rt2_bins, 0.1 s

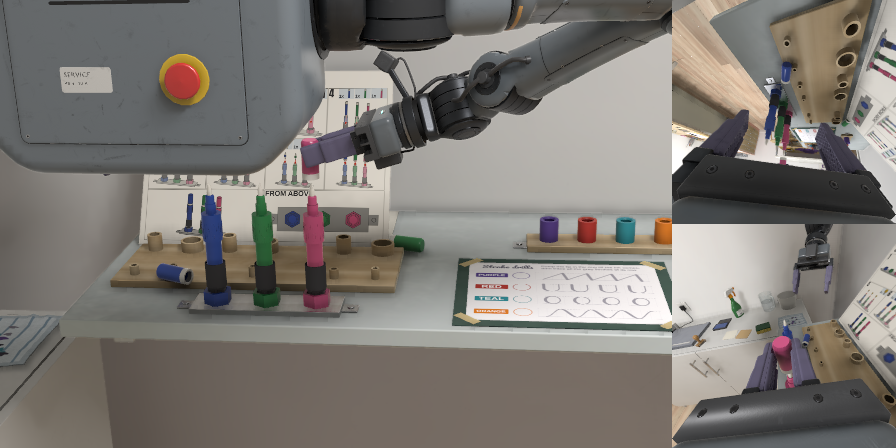R 364 -80 233, -3 96 -29, 100 3 -1, 23. L 455 215 199, -27 -56 -79, 90 -43 0, 94. Base. Camera -1018 -364 621, 93 17 -33, 17 -98 -4

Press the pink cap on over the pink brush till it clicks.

0 128 128 124 128 125 128 216 128 128 128 128 128 128 0 128 128 128
